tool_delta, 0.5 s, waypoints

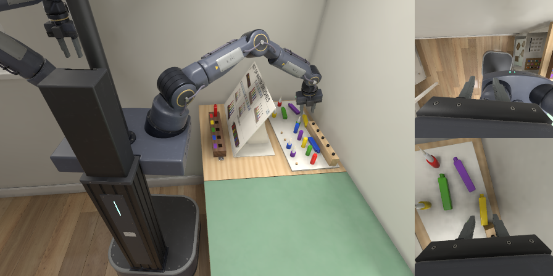R 484 715 992, 22 96 18, 97 -20 -12, 40. L -539 383 939, 0 100 0, 100 0 -6, 40. Base. Camera 806, -1 67 74, 100 2 0

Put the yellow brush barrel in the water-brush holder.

R500499518500500500500 L500500500 B500500500
